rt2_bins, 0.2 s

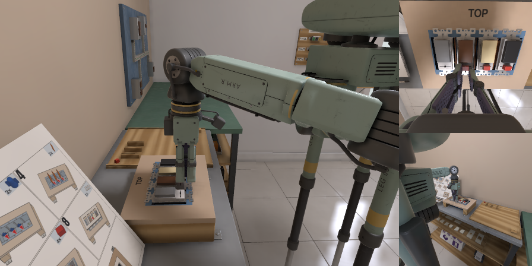R 603 43 98, 0 0 -100, -18 -98 0, 13. Base. Camera 700 553 405, -23 -90 -37, -97 23 2

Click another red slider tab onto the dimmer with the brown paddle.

0 128 128 123 128 128 128 238 128 128 128
